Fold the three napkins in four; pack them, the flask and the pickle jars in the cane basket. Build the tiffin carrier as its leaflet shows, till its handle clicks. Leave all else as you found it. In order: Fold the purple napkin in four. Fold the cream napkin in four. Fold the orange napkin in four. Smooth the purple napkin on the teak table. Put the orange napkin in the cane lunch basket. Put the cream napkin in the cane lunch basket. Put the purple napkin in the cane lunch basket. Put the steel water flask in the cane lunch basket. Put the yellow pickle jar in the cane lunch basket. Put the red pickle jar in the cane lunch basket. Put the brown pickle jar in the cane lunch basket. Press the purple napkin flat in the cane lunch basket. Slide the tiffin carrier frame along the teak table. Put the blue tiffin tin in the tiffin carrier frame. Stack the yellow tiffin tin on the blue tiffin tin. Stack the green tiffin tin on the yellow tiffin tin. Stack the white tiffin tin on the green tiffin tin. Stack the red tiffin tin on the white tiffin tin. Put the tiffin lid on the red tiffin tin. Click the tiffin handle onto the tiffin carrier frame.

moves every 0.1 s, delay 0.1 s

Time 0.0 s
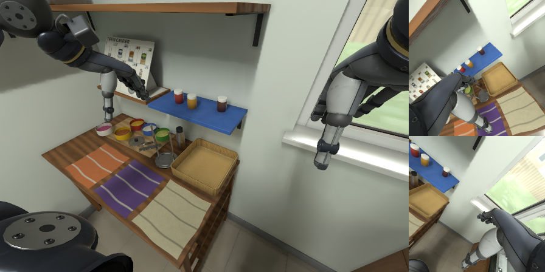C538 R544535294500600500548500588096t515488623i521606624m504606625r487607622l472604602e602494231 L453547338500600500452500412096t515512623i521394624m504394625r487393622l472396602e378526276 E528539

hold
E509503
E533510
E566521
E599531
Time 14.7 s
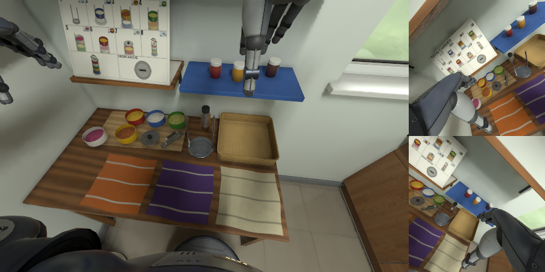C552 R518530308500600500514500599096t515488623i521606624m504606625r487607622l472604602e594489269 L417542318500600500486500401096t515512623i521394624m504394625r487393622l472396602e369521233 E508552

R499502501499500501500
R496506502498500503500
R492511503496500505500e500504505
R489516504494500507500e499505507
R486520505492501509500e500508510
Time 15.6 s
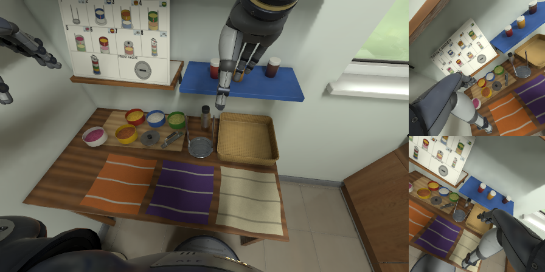C552 R507544310476595480514524596096t515488623i521606624m504606625r487607622l472604602e594496278 L417542318500600500486500401096t515512623i521394624m504394625r487393622l472396602e369521233 E508552

R473533504482507519500e499520519
R471535504481509520500e499523520
R470535504480511522500e499526520
R470535505478513523500e500528520
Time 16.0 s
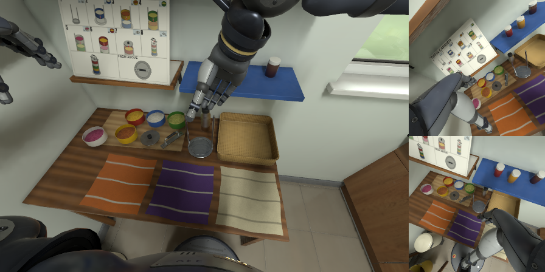C552 R493558312447575460513553584096t515488623i521606624m504606625r487607622l472604602e593506287 L417541318500600500486500401096t515512623i521394624m504394625r487393622l472396602e369521233 E508552

R471535506476516523500e499531520
R473536508474519523500e499534519
R475537511473522523500e499537518
R478539514473525522500e499538516
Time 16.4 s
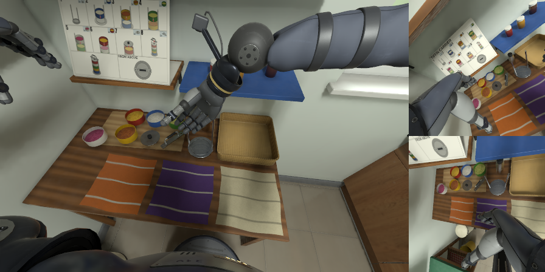C552 R480572315417535457507583555096t515488623i521606624m504606625r487607622l472604602e592521295 L417541318500600500486500401096t515512623i521394624m504394625r487393622l472396602e369521233 E508552

R483543516472528520500e498539514
R488547518471530519500e498542512
R493551518470532518500e497545510
R496551511462535517500
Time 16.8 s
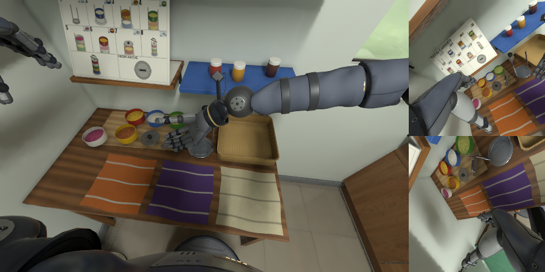C552 R472587322401499485496598520096t515488623i521606624m504606625r487607622l472604602e592535300 L417542318500600500486500401096t515512623i521394624m504394625r487393622l472396602e369521233 E508552

R495537501452537519500
R493515500448537523500
R496499510448538528500e503539496
R504494521449540531500e504539493
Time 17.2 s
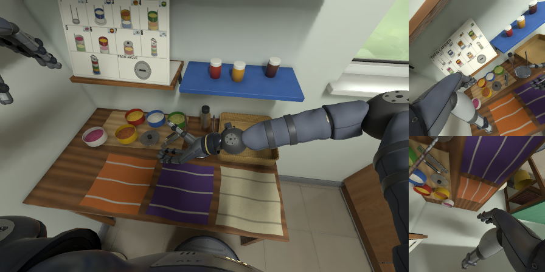C552 R470602328418481554456581461096t515488623i521606624m504606625r487607622l472604602e591558301 L417542318500600500486500401096t515512623i521394624m504394625r487393622l472396602e369522233 E508552

R513497526451541532500e505540490
R521505523451541531500e505539488
R526514518453539531500e504538486
R529520511455538530500e504535485
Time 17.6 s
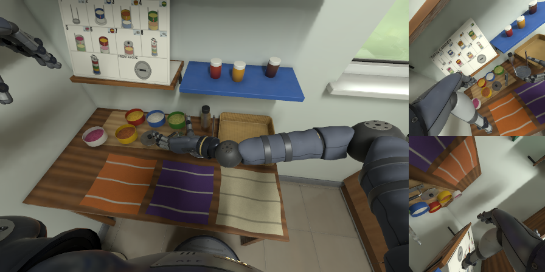C552 R478603340470514594406515468096t515488623i521606624m504606625r487607622l472604602e593574296 L417542318500600500486500401096t515512623i521394624m504394625r487393622l472396602e369521233 E508552

R531525505458538528500e503534484
R531528499461537526500e502532483
R530529493464535525500e502529482
R529529489467534522500e502525483
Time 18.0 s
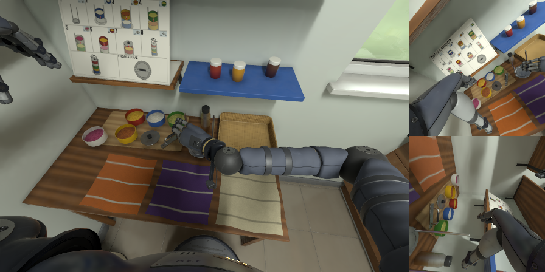C552 R493617341503565576409471529096t515488623i521606624m504606625r487607622l472604602e594588289 L417542318500600500486500401096t515512623i521394624m504394625r487393622l472396602e369521233 E508552

R527528485470532519500e501523484
R524526482474530516500e501521484
R522523481477528513500e500518485
R520520481479526511500e500515486
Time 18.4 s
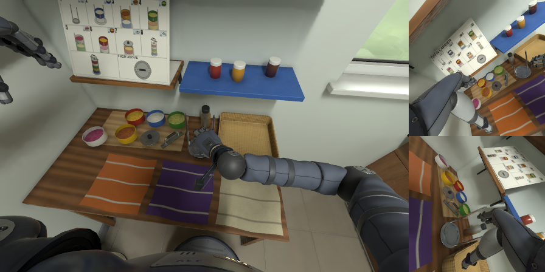C552 R505630332508592537443474578096t515488623i521606624m504606625r487607622l472604602e595597282 L417541318500600500486500401096t515512623i521394624m504394625r487393622l472396602e369521233 E508552

R518518482482523509500e500513487
R515515483485520507500e500511489
R512511485488517505500e500509491
R509509488490513504500e500507493
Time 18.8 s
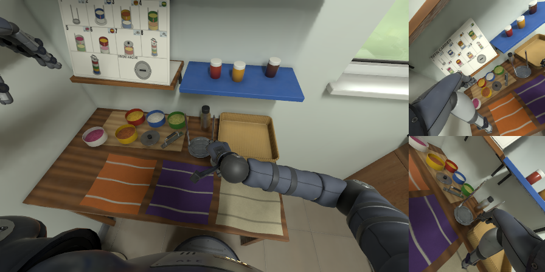C552 R512638323503599510476491597096t515488623i521606624m504606625r487607622l472604602e595602276 L417542318500600500486500401096t515512623i521394624m504394625r487393622l472396602e368521233 E508552

R507507491493509503500
R505504494495506501500
R502501497498503500500
hold
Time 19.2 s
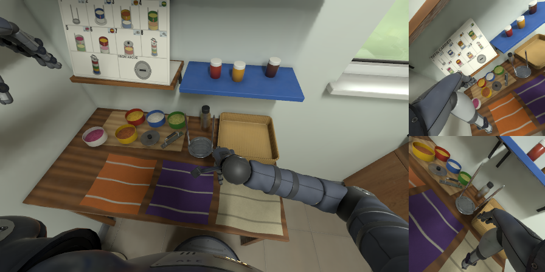C552 R515640319500600500488500599096t515488623i521606624m504606625r487607622l472604602e595604275 L417542318500600500486500401096t515512623i521394624m504394625r487393622l472396602e369521233 E508552

R500500499500500500500
hold
hold
R499503502t500503501i500499500m500499500r500499500l500499501 L503510502t500497501i500501500m500501500r500501500l500501500
R499506503t500510503i500495502m500497501r500497500l500498501 L506521504500501500500t500490503i500505502m500503501r500503500l500502501
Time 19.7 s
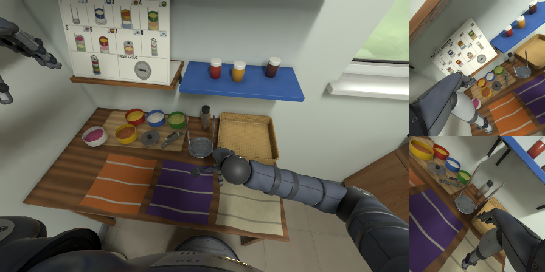C552 R515640319500600500489500599096t515488623i521606624m504606625r487607622l472604602e595604275 L417542318500600500486500401096t515512623i521394624m504394625r487393622l472396602e368522233 E508552

R498507504t500507502i500497501m500497500 L507526506500502500500t500494502i500503501m500503500
R498507504t500518504i500490503m500493501r500496500l500498501 L507528506500502500500t500482503i500510502m500507500r500504500l500502501
R498508504t500499500i500499501m500501500 L507530507500502500500t500501500i500501501m500499500l500502501
R499508504t500507501i500494501m500499500r500496500l500497502 L508531507500502500500t500492501i500505501m500501500r500504500l500503502
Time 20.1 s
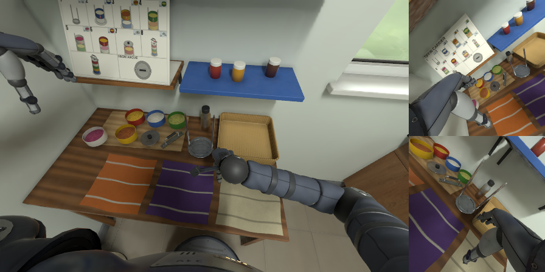C552 R514643321500600500489500599085t515501626i521599626m504601626r488603622l472602603e594605274 L420554320500600500483500401085t515500626i521402626m504399625r488397622l472398603e367525236 E508552

R499509505t500493498i500503499m500498499l500501500 L509533507500502500500t500507498i500498499m500502500l500499500
R498510505t500497498i500502498m500497499r500496500l500499500 L510535507500502500500t500495501i500505501m500505500r500504500l500503502
R498510505i500505498m500496500l500497502 L510537508501502500500t500505498i500500499m500502500l500501500
R498510505i500499498m500495500r500496500l500495502 L510538508501502500500t500497500i500501500m500501500r500504500l501505502
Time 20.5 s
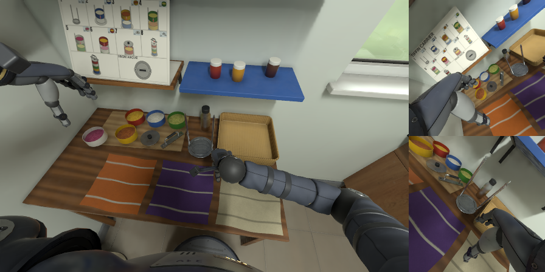C552 R513647323500600500489500599085t515497626i521596627m504600625r488599622l472599605e593606274 L424569324500600500480500402083t515500626i521404626m504401626r488401622l472400605e366528240 E508552

R498510505t500501499i500499498m500495500r500497500 L510539508500502500500t501477500i500511501m500506500r500503500
R498510505t500513502i500500499 L510540508500502500500t500500499i500503500m500504500r500505500l500503501
R498511506t501536499i500488502m500490500r500497500l500498501 L510541509500502500500t500503499i500501499m500504500
R497511506t500504500i500496500m500495500r500495500l500496502 L511541509500503500500t499509498i500497499m500504500r500505500l499501501
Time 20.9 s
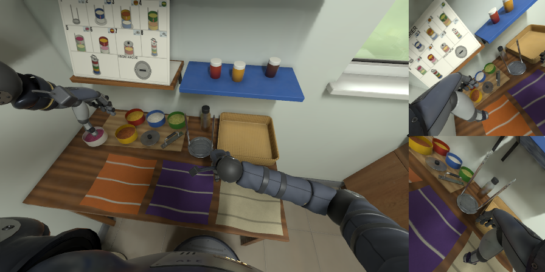C552 R512652325500600500489500599077t515503625i521595626m504595625r488595622l472596606e592607274 L429586327500600500477500403068t515491626i521410627m504405626r488406621l473408608e365535249 E508552

R498511506t500495498i500500499m500496500r500495500e497500503 L511542509500503500500i500501499m500504500
R498511506t499487499i500499498m500498500r500494500l501495502 L511542509501502500500i500503500m500505500r500505500l499501500
R498511506 L511543509501502500500t500497500i500503500m500505500
R497511505t500503500i500499500m500496500r500496500l500495501 L511543509500502500500t500496500i500504500m500505500r500505500l500504501
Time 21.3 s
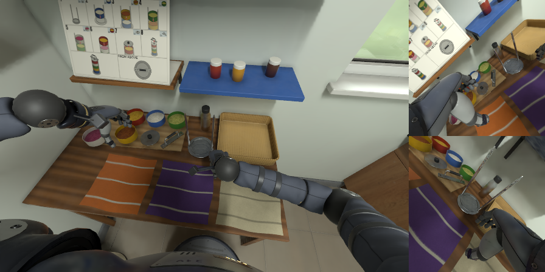C552 R511657328500600500489500599067t515507624i521589626m504588625r488589622l472591609e590608274 L433604331500600500474500404072t515496624i521410626m504410626r488411621l472410609e365548258 E508552

R498511505i500496500m500496500r500496500 L511543509500503500500t500496500i500504500m500505500
R498511506t501511500i500495500r500495500l500495500 L510542509t500496500i500504500m500505500r500505500l500505500
R498512506t500502500i500498500m500497500r500497500l500498500 L510542508500502500500t500496500i500504500m500505500
R497511506t500504500i500496500m500495500r500495500l500496500 L511541508501503500500t500496500i500504500m500505500r500505500l500504500
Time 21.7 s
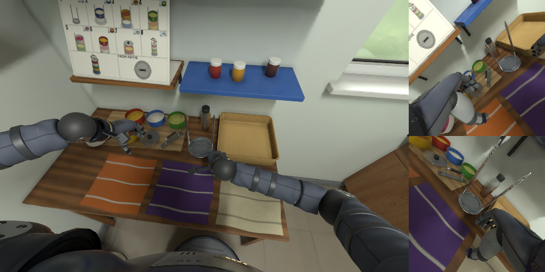C552 R510662330500600500489500599056t515513625i521584626m504584625r488584622l472585610e588609274 L438623335500600499470500405062t515492625i521414626m504416626r488416621l472415609e368564264 E508552

R498511505i500496500m500495500 L511541508501503500500t500496500i500504500l500503500
R498510505t500504500m500495500r500495500l500496500 L510540508500502500500t500496500i500505500m500505500r500505500l500504500
R498510505i500495500m500496500l500497500 L510539508500502500500t500496500i500505500l500503500
R498510505t501511498i500494499m500497499r500496500l500496500 L510538509500502501500t500496500i500505500m500505500r500505500l500504500
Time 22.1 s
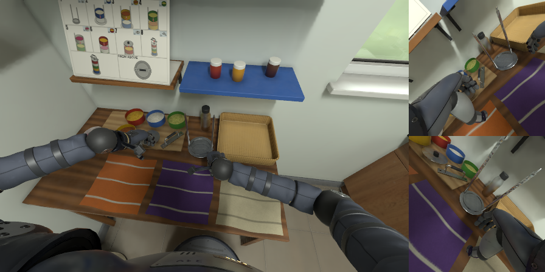C552 R509666333500600500489500599049t515515625i521580626m504579625r488579622l472581610e585610274 L443641339500600499466500406052t515487625i521420626m504422626r488421622l472420609e373578267 E508552

R498510505t502530492i500483497m500491498r500497500 L510537508500502500500t500496500i500505500r500503500
R498510505t500503500i500495500m500496500r500496500l500496500 L509536507501502500500t500496500i500505500m500504500r500504500l500504500
R498509505t500507499i500494500m500496500 L509534507501502500500t500496500i500504500
R498508504t499488503i500503501m500499501r500497500 L509532507500502500500t500495500i500504500m500503500r500504500l500504500e514518506
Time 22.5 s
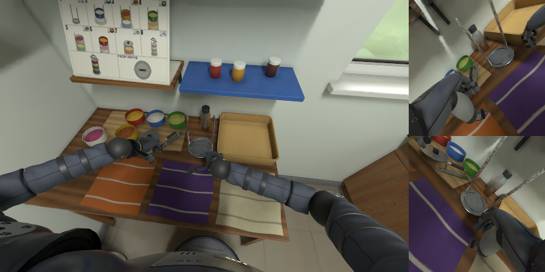C552 R508671335500600500489500599024t516532622i521569624m504572624r488575622l472576610e583611274 L447658342500600500463500407042t515483625i521426626m504426626r488426622l472424609e379590269 E508552

R498508504t500498501i501500500m500500501r500497500l500497500 L508530507t500495500
R499508504t499495502i500500501m500498501r500496500l500497500 L507528506501501500500t501491498i500506499m500504499r500503500l500503500
R499507504t500503500i500498500m500499500l500497500 L507526505501502500500t500497500i500502500m500502500
R499505503t500498501i500499501m500498500 L506522504t501489498i500507499m500504499
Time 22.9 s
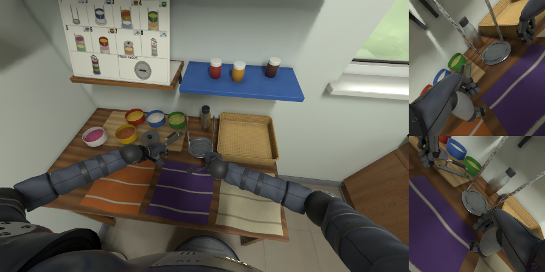C552 R507675337500600500489500599030t515525624i521570625m504571626r488571622l472573610e580612275 L450671345500600500461500408030t515475624i521431625m504430625r488429622l472427609e385597271 E508552

R499503501 L503513503500501500500t502479494i500512497m500506498
Ri500501500 Lt500502500i500499500m499500500
Lm500498501
hold
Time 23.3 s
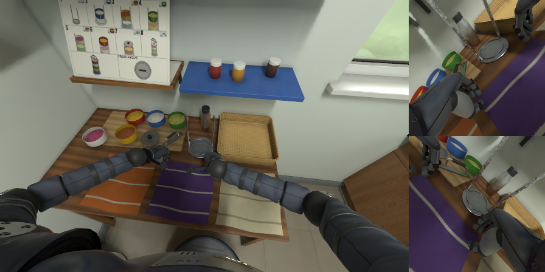C552 R507676338500600500489500599030t515524625i521569626m504570626r488570622l472572610e580612275 L451676346500600500460500408016t516466622i521437624m504433624r488430622l472428609e387599272 E508552

R500500500r500501500 L500500500i500496500m500498500
R500503500 L500503500i500498500
R500505500t500499500i500501500m500501500r500502500l500501500e499499503 L500505500t500502501i500498500m500498500r500499500l500499500
R500507500 L500507499
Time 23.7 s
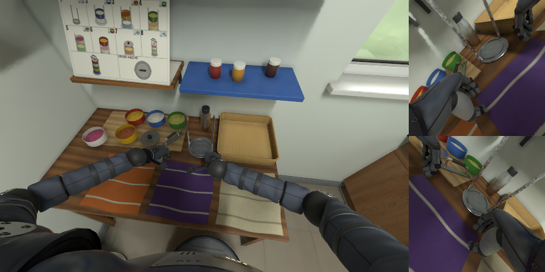C552 R507677338500600500489500599030t515524625i521570625m504570626r488570622l472572610e580612275 L451677346500600500460500408030t515476624i521430625m504430625r488430622l472428609e388599272 E508552

R500507500t500498500i500502500m500502500l500502500 L500508500t500502500r500498500l500498500
R500507499i500501500 L500507500t500501500i500499500m500499500
R500505499 L500506500
R500503500
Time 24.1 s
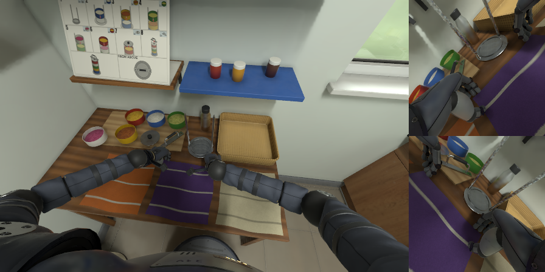C552 R507680338500600500489500599034t515523625i521571625m504571626r488572622l472574610e579612275 L451680346500600500460500408034t515478624i521429625m504429625r488428622l472426609e389601272 E508552

hold
hold
hold
L500501499
R501502499 L500502499
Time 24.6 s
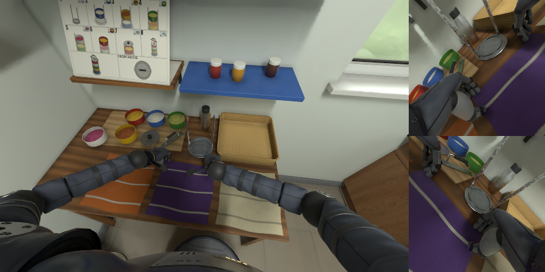C552 R507680338500600500489500599034t515522625i521571625m504572626r488572622l472574610e579612275 L451680346500600500460500408034t515478624i521429625m504429625r488428622l472426609e389601272 E508552

L501503500
R500502500 L501503500
L500503500
R500501500 L499503500
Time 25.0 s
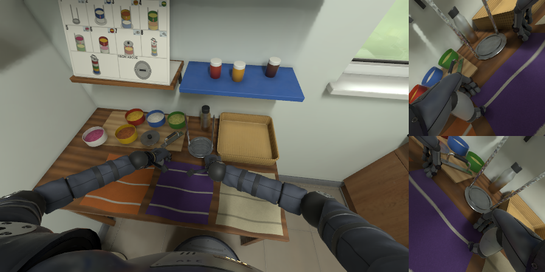C552 R507681338500600500489500599034t515522625i521571625m504572626r488572622l472574610e579613274 L451682346500600500460500408034t515478624i521429625m504429625r488428622l472426609e389602271 E508552

R500502500 L500503500
L500504500
R500501500
R500502500
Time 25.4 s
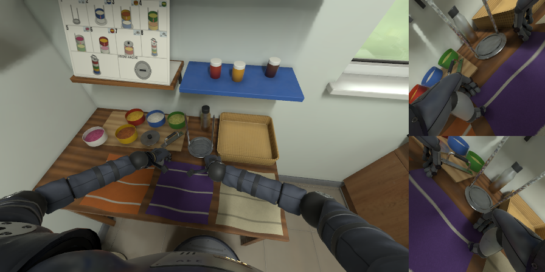C552 R507682338500600500489500599034t515522625i521571625m504572626r488572622l472574610e578613275 L451682347500600500460500408034t515478624i521429625m504429625r488428622l472426609e390602272 E508552

L499503499500499500500t500499500
Li500499501
hold
hold
hold
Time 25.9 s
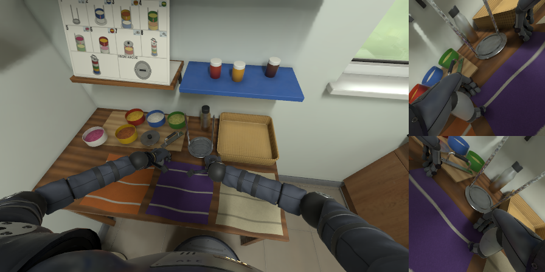C552 R507682338500600500489500599034t515522625i521571625m504572625r488572622l472574610e578613275 L451682346500600501461501408034t515478624i521429626m504429625r488428622l472426609e390602271 E508552

R500502501 L500504500
R500503501t500500499
R500503500
R500504500
hold
Lt501498500i501498500
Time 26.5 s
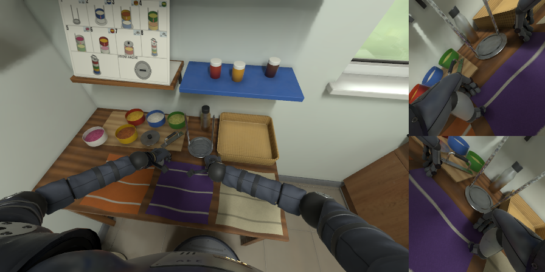C552 R507682338500600501489499599034t515522624i521571625m504571625r488572622l472574610e578613275 L451682347500600501461501408034t515478624i521429625m504429625r488428622l472426609e390602272 E508552

Rm499500500
R500504500t500504500i500498500m500499500r500495500l500495500 Lt501495499i500503499m500501500r500507500l500507500
Rt502519496i500490498m500495499r500494500l500494500 Lt501488498i500507499m500503500
Rt503532490i500483496m500491498 Lt502480495i499511498m500505499
Rt503531488i499483495m500490497r500496500l501496500 Lt502480494i499511497m500505498
Rt499488504i500506502m500501502r500502500l501502500 Lt501482494i499512497m500506498r500503500l501503500
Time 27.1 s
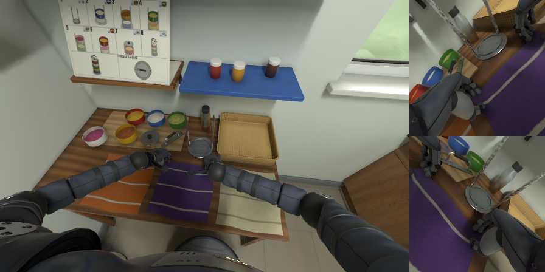C552 R507682338500600500489499599003t517544618i521559623m504565623r488566622l472568610e578613274 L452682347500600501461501408015t516464622i521436624m504433624r488435622l472433609e390602271 E508552

R500503500m500506503 L499503498t500494499i500506499m500503500r500503500l501503500
R500500500i501512503m500508503 L500499500500500500500t499502502i500502501r500503500l500504500
Rt499489502i501511502m500507502 Lt500502502i500501501m500502501r500504500l500504500
Rt499492501i501508501 Li500503499m500503500r500504500l500504500
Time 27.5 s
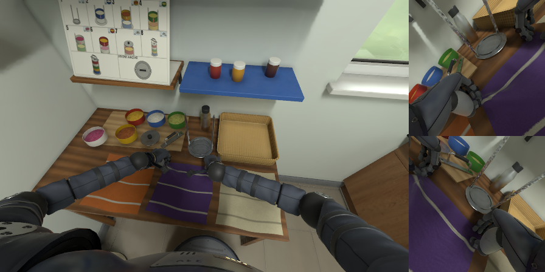C552 R506682338500600500489500599021t515530624i521566625m504567625r488568622l473570610e578613275 L451682347500600501461501408002t516456620i521443623m504436624r488438622l472436609e390602272 E508552

Rt499492501m500504502 Lt500497499i500504499m500504500r500504500l500504500
Ri500506501m500504502 Lr500503500
Rt500494501 Lt500499500i500501500
Rt500495501i500503501 Lt500503502i500500501r500502500l500501500
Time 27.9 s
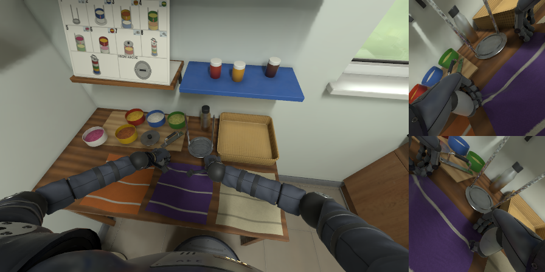C552 R506682338500600500489500599028t515526624i521570625m504568625r488568622l473571610e578613274 L451682347500600501461501408000t516456620i521445623m504440624r488442622l472440609e390602271 E508552

Lt499505503i500499501m500499501l500501500
Ri500501501 Lt499506502r500502500l500502500
Lm500500501l500502500
Ri500501501 Lt500503501r500502500l500502500
hold
